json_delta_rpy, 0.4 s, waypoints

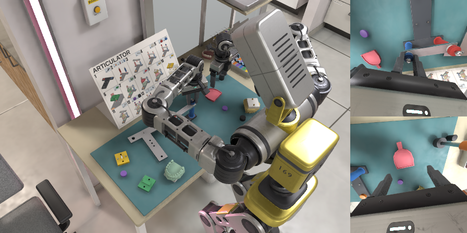R 462 -214 115, 0 0 -100, 17 -99 0, 94. L 439 -19 123, 0 0 -100, 40 92 0, 23. Base. Camera -203 657 1138, 48 -43 -77, -67 -74 -1

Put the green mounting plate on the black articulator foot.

{"right": {"position": {"x": -0.6, "y": 0.7, "z": -0.5}}, "left": {"rotation": {"roll": 0.5, "pitch": -0.1, "yaw": -40.2}, "grip": 0.00}}
